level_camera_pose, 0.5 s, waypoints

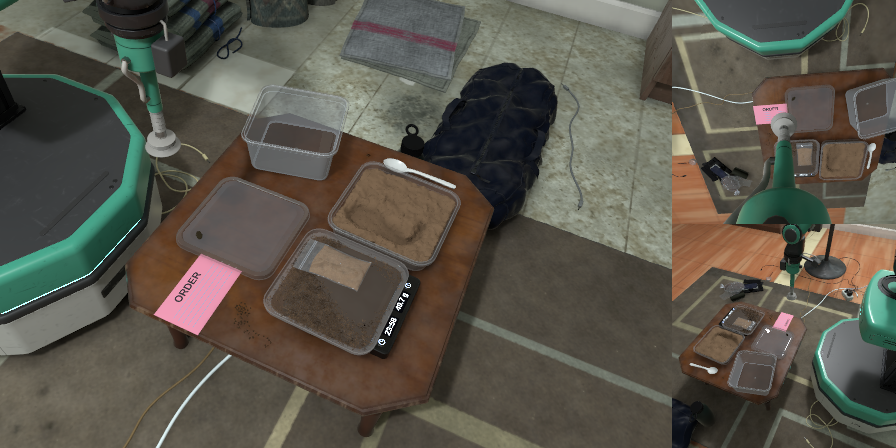R -186 501 536, 0 100 0, 41 0 91, 40. Camera 986, 6 77 64, 100 -8 0
R454625384500600500541500591040

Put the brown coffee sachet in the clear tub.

R495644376504600499543499590040
